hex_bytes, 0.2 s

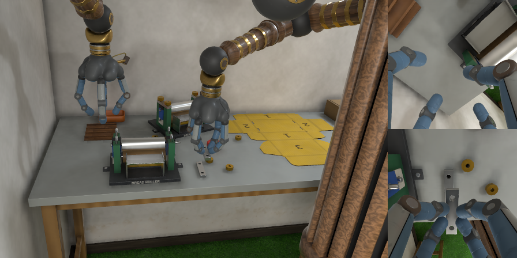R 71 498 951, 0 100 0, 81 0 -59, 18, tips 0 -20 176, 18 4 176, 3 18 176, -20 -4 176. L -264 406 997, 0 100 0, 98 0 22, 55, tips 0 37 179, 67 0 179, 0 -37 179, -67 0 179. Base. Camera 594, 3 41 91, 100 -6 0

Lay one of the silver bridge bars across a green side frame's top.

74861B5F57FF8007CFFB2800800800800800800800800800800800800800800800800800800B83800800800800800800800800800800800800800800800
